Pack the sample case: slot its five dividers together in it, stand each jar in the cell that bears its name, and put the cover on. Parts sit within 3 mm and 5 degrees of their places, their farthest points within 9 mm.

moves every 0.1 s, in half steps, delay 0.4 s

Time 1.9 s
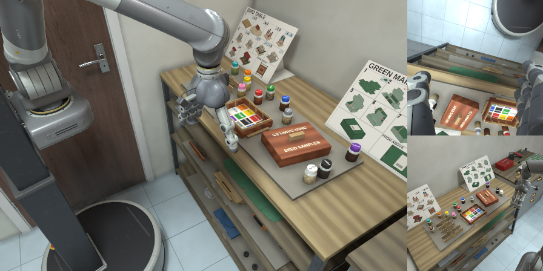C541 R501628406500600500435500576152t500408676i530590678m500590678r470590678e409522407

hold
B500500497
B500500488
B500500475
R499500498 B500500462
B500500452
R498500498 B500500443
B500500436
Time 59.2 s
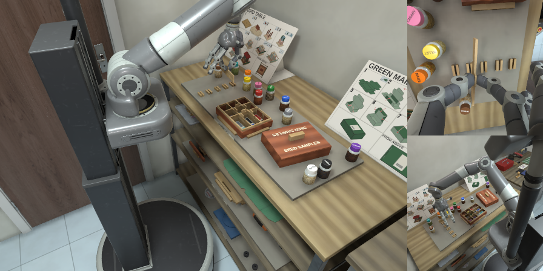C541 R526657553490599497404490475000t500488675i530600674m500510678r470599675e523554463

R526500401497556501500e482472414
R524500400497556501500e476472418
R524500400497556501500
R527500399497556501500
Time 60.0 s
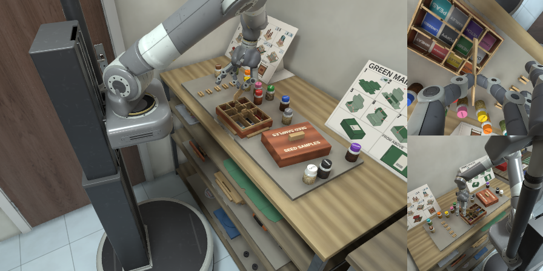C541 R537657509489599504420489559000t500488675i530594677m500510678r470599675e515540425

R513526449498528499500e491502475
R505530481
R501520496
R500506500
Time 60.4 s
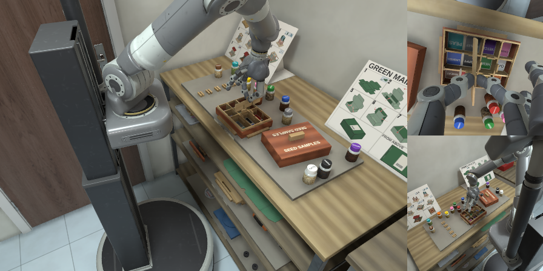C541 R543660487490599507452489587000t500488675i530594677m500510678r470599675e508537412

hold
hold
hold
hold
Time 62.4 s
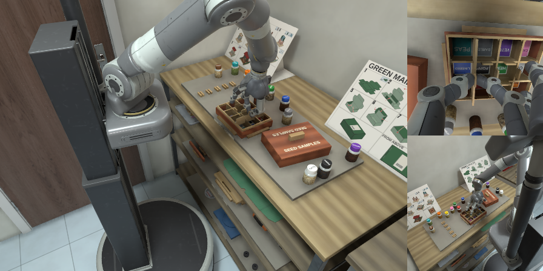C541 R544673486495599511453488588000t500488675i530594677m500510678r470599675e512542411

hold
R501506498
R501512498
R500516500
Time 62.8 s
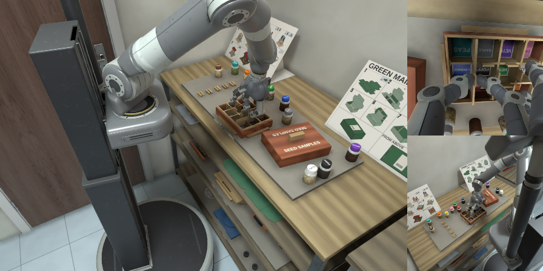C541 R544674486495599511453488588000t500488675i530594677m500510678r470599675e512542411

R499514502t500508497m500487494
R500510500t500503499m500495498
Rt500499500m500501500
R500502500t500498500m500502500
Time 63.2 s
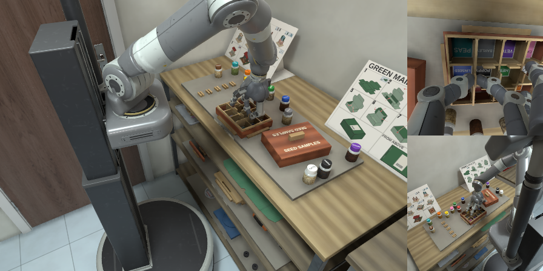C541 R544676486495599511453488588000t500488675i530594677m500510678r470599675e513543412

Rt500496500m500503500
Rt500496500m500503500
Rt500494500i500515492m500505500r500512492
Rt500496500i500517491r500515491
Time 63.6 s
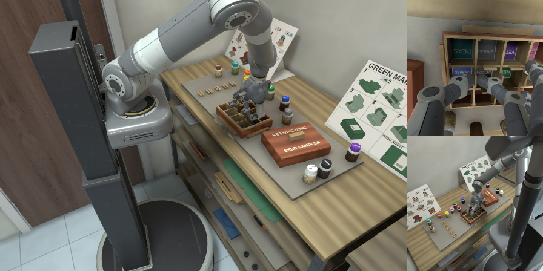C541 R544677486495599511453488588002t500486676i530594677m500512678r470599675e514544412

Ri500517490r500516490
R500496500i500515489r500515489
R500482500i500513490
R500466500t500496500i500510492m500504500
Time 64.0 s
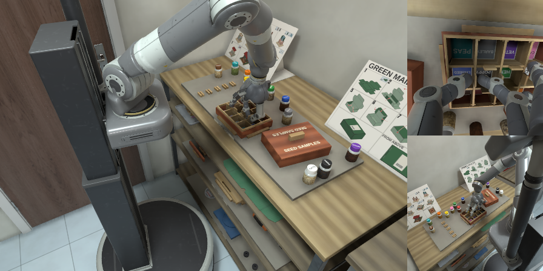C541 R544677486495599511453488588011t500482676i530606671m500516678r470608670e514544412

R505442504t500487500m500513500r500505496
R513430510t500486500m500514500e477476493
R543450528t500489500i500501499e507502509
R574480546i500501499e538528534
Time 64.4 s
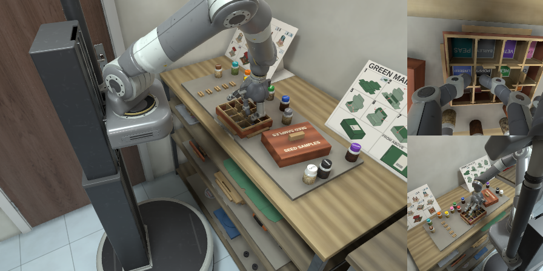C541 R544671486495599511453488588017t500479676i530623659m500519678r470621661e511541411

R589496558e552542548
R588500560498500499500e552544555
R587500558e548546558
R589500558e543548560
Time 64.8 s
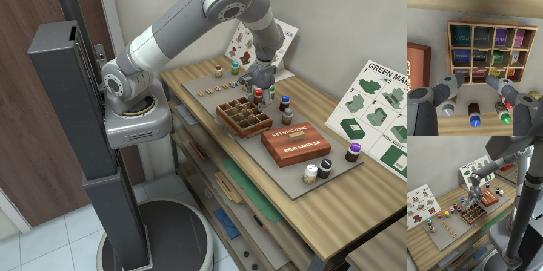C541 R553662492495599511453488588041t500467676i530624658m500531678r470624657e512541414

R588500556e540548563
R580502553e533546563
R558506538499500497500e524536548
R532512521
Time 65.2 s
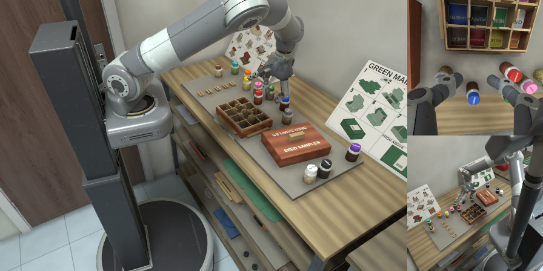C541 R573662505494599510453489588042t500466676i530624657m500532678r470624657e523552426

R514508508
hold
hold
hold
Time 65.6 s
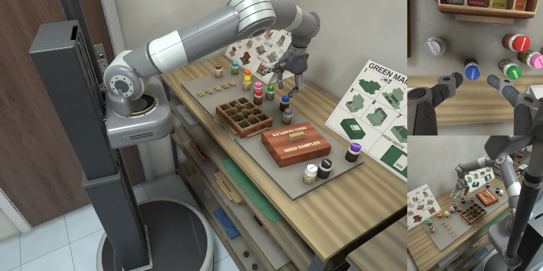C541 R586664514494599509453489588042t500466676i530624657m500532678r470624657e529560437

R500510500
R500522500
R500534500
R500538500t500504500m500496500
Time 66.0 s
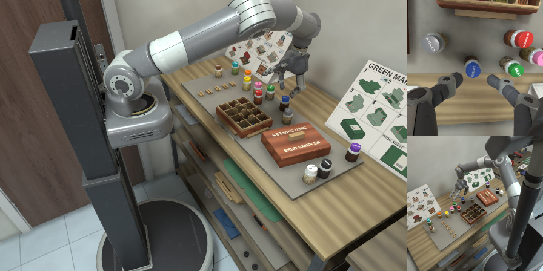C541 R586664514495599509453490588042t500466676i530624657m500532678r470624657e529561437

R498534499t500505500m500495500
R500524500m500495500
R498512499t500505500m500495500
Rt500504500m500495500
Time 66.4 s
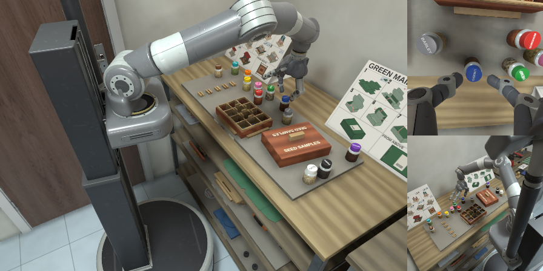C541 R586672514495599509453490588039t500468676i530624657m500530678r470624657e531564438

Rt500504500m500495500
R500500500t500499500m500499500
Rt500504499i500498502m500493498r500498501
Rt500508497i500493506m500487495r500494505
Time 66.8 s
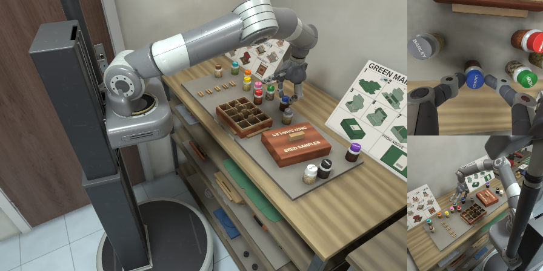C541 R586674514495599509453490588029t500473676i530624657m500525679r470624657e531565438

R500498500t500512496m500482493r500493506
R500484500i500492506m500484494r500492506
R500466500t500512496i500492506m500484494r500492506
R500438500i500492506r500492506
R497416497500502500500i500492505r500492505e481460488
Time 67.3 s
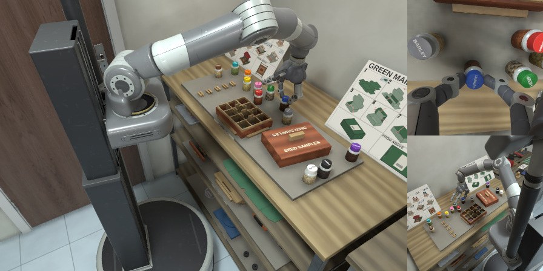C541 R586674514495599509453490588026t500473675i530618662m500522677r470619662e531565438

R482414485500510500500i500492505r500492505
R463430468500520500500i500492505r500492505
R443458454500530500500i500492505r500492505
R428486442499540502500i500493504r500492504
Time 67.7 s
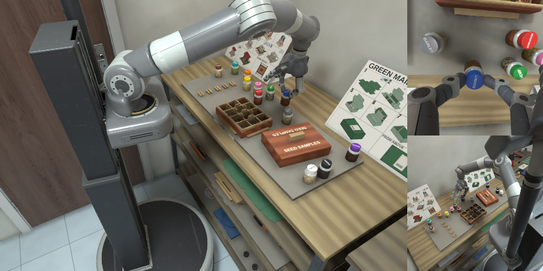C541 R586659513496599510455489588026t500474675i530608669m500523677r470608669e528559437

R424500436501544503500
R422500435501544503500e441446447
R422500435499544502500r500497501e436446456
R422500437499542502500e431446467
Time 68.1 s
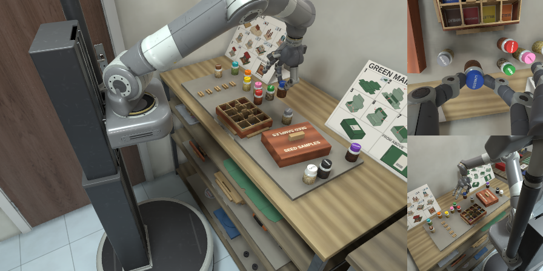C541 R572652502499599510479490597026t500474675i530600675m500523677r470599675e518544426

R425500440499542502500e429446474
R432502443499538502500
R453512460499526502500
R478520480499512502500
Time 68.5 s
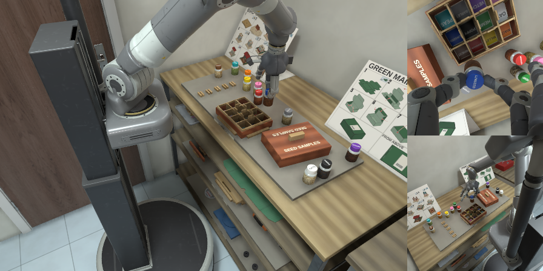C541 R557652490502599511508489599026t500474675i530599675m500523677r470595676e503531417

R493514495499504502500
hold
hold
R500500500
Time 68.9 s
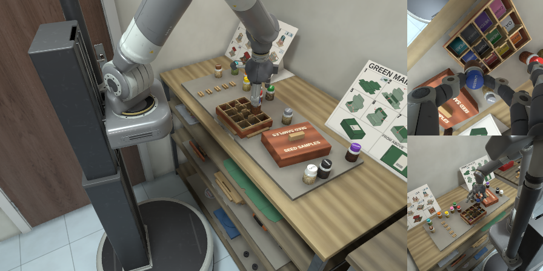C541 R546654481504599510528489595026t500474675i530599675m500523677r470595676e494524415

R502504501
R500514500499500502500
R500528500
R502540501
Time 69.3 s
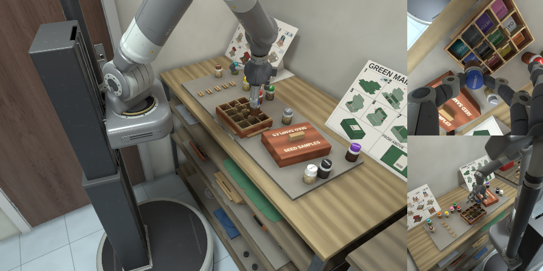C541 R546655481503599510529490595026t500474675i530599675m500523677r470595676e494524415

R500548500
R498552499
R500550500500500500500
R500538500
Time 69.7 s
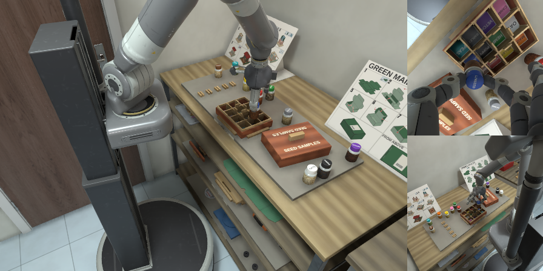C541 R546661481502600510529490595026t500474675i530599675m500523677r470595676e498527416

R500524500t500509497i500499500m500488496
R500512500t500503499m500496499
R500504500t500499500i500501500m500501500
Rt500498500i500501500m500502500
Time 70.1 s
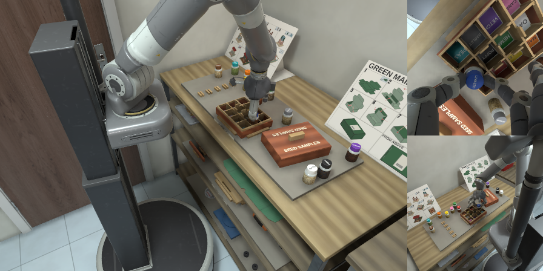C541 R546671481502600510529490595026t500474675i530599675m500523677r470595676e505532418

Rt500496500m500503500
Rt500495500m500504500
Rt500494500i500512492m500506500r500514493
Rt500496500i500519488r500520489
Ri500520487r500522486
R500498500i500514490m500502500r500515489
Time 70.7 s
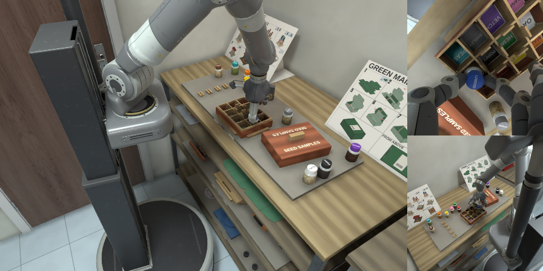C541 R546673481502600510529490595032t500471675i530599675m500526678r470595676e506533418

R500486500i500507494r500510492
R503470499i500505496r500506495e484490485
R514454491500498500500i500503497r500504497
R534448479500494500500
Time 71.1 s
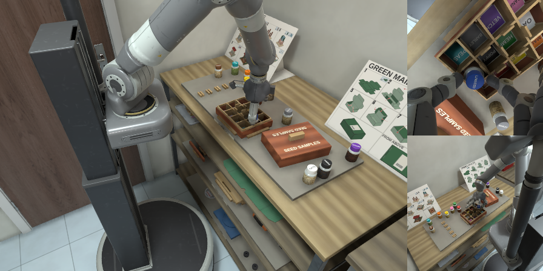C541 R546673481502600510529490595042t500466675i530619662m500531678r470618663e506533418

R558466467500488500500i500502498r500501499
R580492456500486500500i500504496
R588502451500486500500
R588502451500484500500r500503497
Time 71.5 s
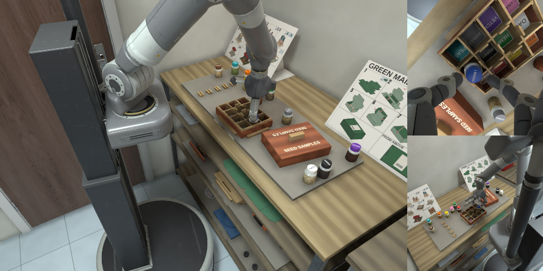C541 R549665480502600510528490596043t500466675i530622659m500532678r470624657e501530414

R586500450500484500500
R586500450500486500500
R588500451501486498500e531546482
R588500451499484497500e531548486
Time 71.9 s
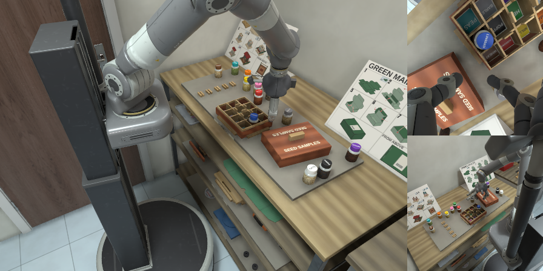C541 R566662470501599510517490598043t500466675i530622660m500532678r470622660e507538407

R586500450499484497500
R587502453501484498500
R587500453501484498500
R585500452498486499500
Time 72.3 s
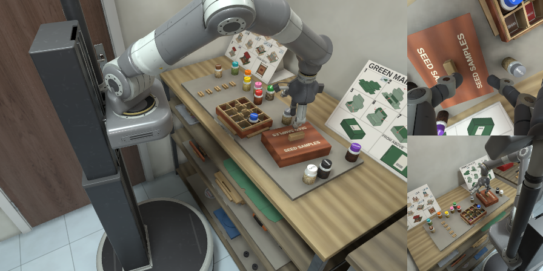C541 R588662457499599511503489599043t500466675i530622660m500532678r470622659e514548403

R586500450499486497500
R585500454499486497500
R577500457499486497500
R568500464499488497500
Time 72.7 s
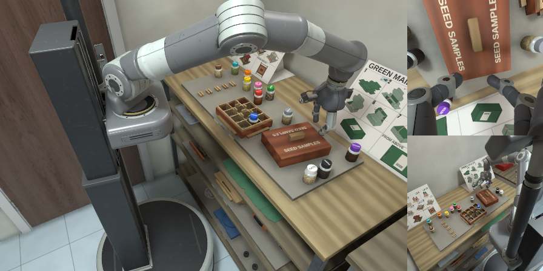C541 R605662448498599511493489599043t500466675i530622660m500532678r470622659e522560405

R555502470499490497500
R538508479499494497500
R524512488
R510506495498498499500
